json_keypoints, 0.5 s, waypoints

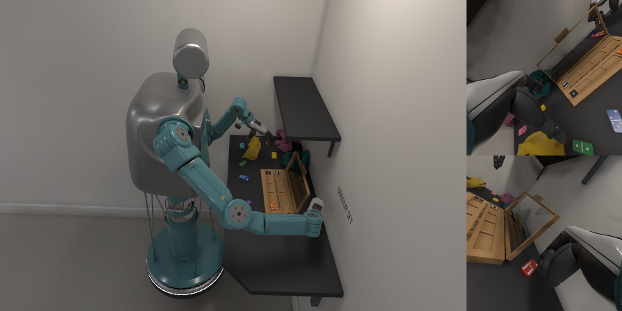R 597 -169 41, 10 43 -90, 50 76 42, 0, tips 21 44 80, 17 46 124, 6 44 75. L 379 157 149, 0 0 -100, -100 0 0, 96, tips 15 12 123, 21 -106 124, 4 -106 125. Base. Camera 262 -981 961, 0 79 -61, 100 2 3
{"right": {"points": [584.6, -220.3, 149.1, 592.1, -176.7, 37.1, 602.2, -161.5, 45.5], "thumb": [21.2, 43.8, 80.3], "index": [17.4, 46.5, 124.1], "middle": [6.0, 43.6, 74.5]}, "left": {"points": [379.0, 156.9, 268.5, 321.0, 157.0, 148.5, 437.0, 157.0, 148.5], "thumb": [15.1, 12.0, 123.1], "index": [21.2, -105.7, 124.2], "middle": [4.1, -106.2, 125.3]}, "base": [0.0, 0.0, 0.000]}

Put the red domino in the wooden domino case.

{"right": {"points": [589.5, -209.2, 144.2, 597.0, -165.7, 32.2, 607.1, -150.5, 40.6], "thumb": [21.5, 44.7, 80.9], "index": [17.0, 47.4, 124.4], "middle": [5.9, 43.4, 74.7]}, "left": {"points": [379.0, 157.0, 268.3, 320.9, 157.0, 148.4, 436.9, 157.0, 148.3]}, "base": [-0.3, 0.1, 0.000]}
